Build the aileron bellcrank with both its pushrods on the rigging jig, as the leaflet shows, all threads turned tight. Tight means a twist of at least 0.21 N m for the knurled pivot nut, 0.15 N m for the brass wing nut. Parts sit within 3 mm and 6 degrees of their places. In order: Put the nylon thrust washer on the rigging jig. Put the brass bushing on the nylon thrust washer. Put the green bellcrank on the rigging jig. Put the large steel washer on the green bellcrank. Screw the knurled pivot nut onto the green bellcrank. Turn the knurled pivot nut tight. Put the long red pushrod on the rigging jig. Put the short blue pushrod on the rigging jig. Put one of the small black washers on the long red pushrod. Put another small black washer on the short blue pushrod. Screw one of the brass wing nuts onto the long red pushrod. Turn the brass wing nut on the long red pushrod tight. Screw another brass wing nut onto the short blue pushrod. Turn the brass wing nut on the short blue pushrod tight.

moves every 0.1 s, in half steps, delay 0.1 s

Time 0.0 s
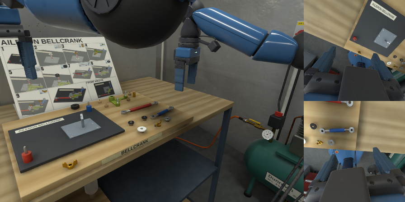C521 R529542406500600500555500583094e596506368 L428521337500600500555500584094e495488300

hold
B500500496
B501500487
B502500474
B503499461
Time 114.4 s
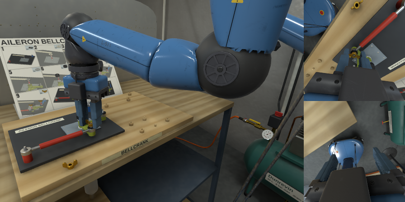C521 R596542429500600500594500535094e627506359 L459556360499600500408499539029e526506316

L500502500499616498500
L500502500499616498500
L500502500499618498500
L500502500499618498500
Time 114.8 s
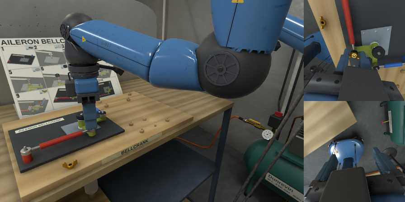C521 R596542429500600500594500535094e627506359 L459556360500600500473499596029e526506316

L500502500500616500500
L498502501500616500500
L498502501498616501500
L500502500500618500500
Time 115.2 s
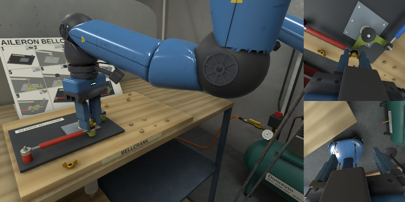C521 R596542429500600500594500535094e627506359 L459556360500600500558500581029e525506316

L500502500500618500500
L501502502500616500500
L501502502500616500500
L500502500500616500500
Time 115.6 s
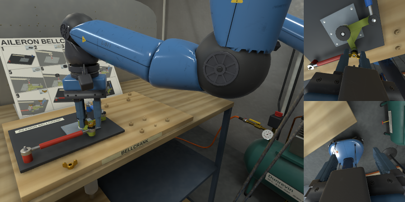C521 R596542429500600500594500535094e627506359 L459556360499600500600501505029e526506316

L500502500499616498500
L500502500499618498500
L500502500500618500500
L500502500500616500500
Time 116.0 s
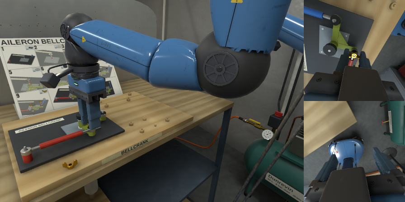C521 R596542429500600500594500535094e627506359 L459556361500600500566500425029e525506316

L500502500500616500500
L500502500499618498500
L500500500500610500500
L500500500500566500500
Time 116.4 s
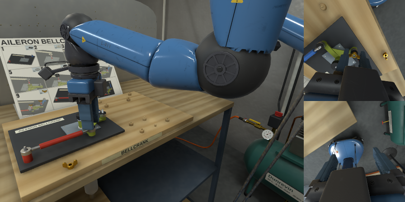C521 R596542429500600500594500535094e627506359 L459556360500600500483500401029e526506316

L500500500500522500500
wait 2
L500500500500500500510
L500500500500500500508
hold
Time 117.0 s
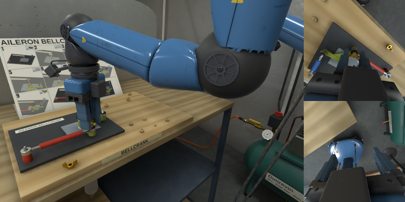C521 R596542429500600500594500535094e627506359 L459556360500600500464500407029e526506316

hold
hold
hold
L500500500500492500500
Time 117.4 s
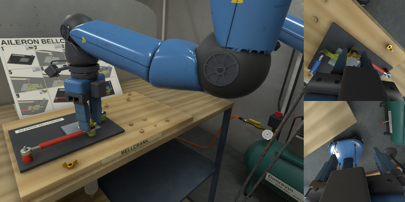C521 R596542429500600500594500535094e627506359 L459556360500600500464500407037e526506316

L498498501500452500500
L498498501500410500500
L500498500500392500500
L500500500500390500500
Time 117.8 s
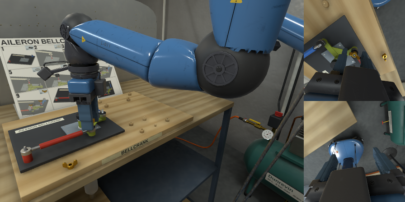C521 R596542429500600500594500535094e627506359 L459556361500600500510500400037e525506316

L500500500500390500500
L500498500500388500500
L500498500500388500500
L500500500500388500500
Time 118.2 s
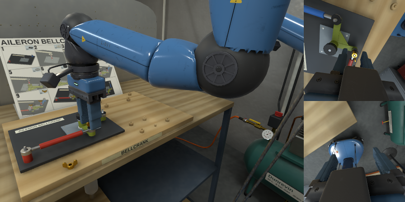C521 R596542429500600500594500535094e627506359 L459556361500600500582500442037e525506316

L502500499500388500500
L500500500500390500500
L500500500500388500500
L500500500500388500500
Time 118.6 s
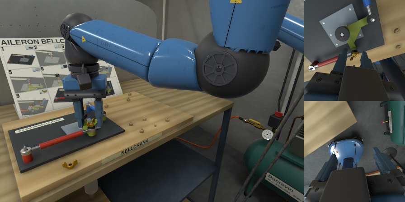C521 R596542429500600500594500535094e627506359 L459556361500600500597500523037e525506316

L502500499502388499500
L499500498502390499500
L499500498500390500500
L500498500500388500500
